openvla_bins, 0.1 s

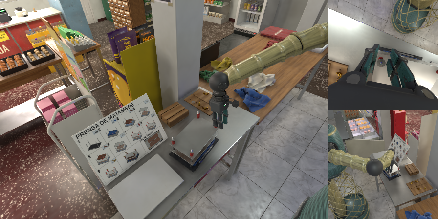R 287 64 912, 20 79 57, -69 53 -50, 32. Base. Camera 1722, -8 -72 -69

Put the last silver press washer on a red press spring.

126 118 127 126 124 122 72 128 128 128
